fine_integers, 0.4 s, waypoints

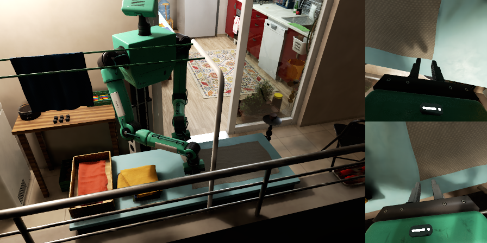R 658 -101 860, 11 4 -99, 46 88 9, 29. L 395 16 856, 3 9 -100, -41 -91 -10, 29. Base. Camera 1448 -821 2013, -64 51 -58, 62 79 1
65827,-10141,86007,7278,29558,1050,2895,39466,1563,85591,-29755,6401,-160,2887,0,0,0

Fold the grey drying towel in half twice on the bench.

66599,-9238,82895,8267,29737,-331,2895,40147,2508,82407,-30670,6608,180,2984,-1,-2,1
